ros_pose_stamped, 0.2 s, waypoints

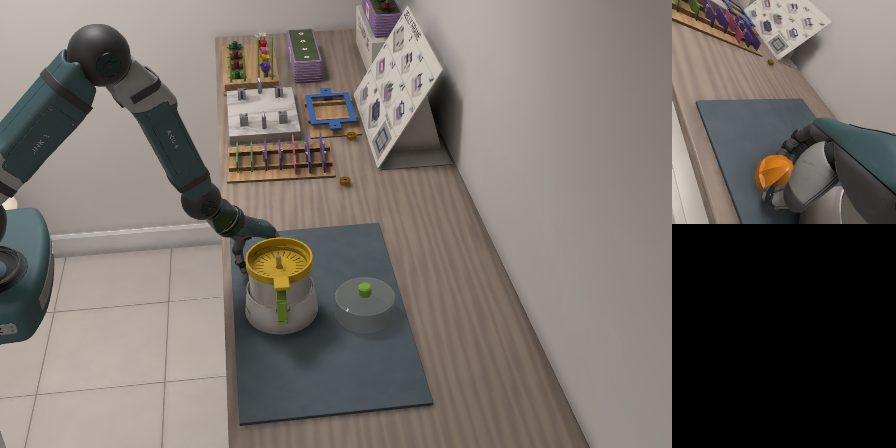R 535 197 35, 0 0 -100, 93 36 0, 42, tips 15 16 124, 22 72 125, 4 73 125. Base. Camera 425 -1232 1126, 16 80 -57, 98 -20 -1
pose: {position: {x: 0.5349, y: 0.1972, z: 0.0347}, orientation: {x: 0.567, y: 0.824, z: 0.000, w: 0.000}}
gripper: {position: 0.0416}
thumb: {thumb_x: 0.0149, thumb_y: 0.0159, thumb_z: 0.1240}
index: {index_x: 0.0216, index_y: 0.0725, index_z: 0.1249}
middle: {middle_x: 0.0037, middle_y: 0.0725, middle_z: 0.1250}
base: {forward: 0.0000, left: 0.0000, turn_left: 0.000}

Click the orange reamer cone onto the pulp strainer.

pose: {position: {x: 0.5349, y: 0.1973, z: 0.0746}, orientation: {x: 0.567, y: 0.824, z: -0.001, w: 0.000}}
gripper: {position: 0.0259}
thumb: {thumb_x: 0.0159, thumb_y: 0.0218, thumb_z: 0.1240}
index: {index_x: 0.0206, index_y: 0.0675, index_z: 0.1249}
middle: {middle_x: 0.0037, middle_y: 0.0685, middle_z: 0.1250}
base: {forward: -0.0001, left: 0.0000, turn_left: 0.000}
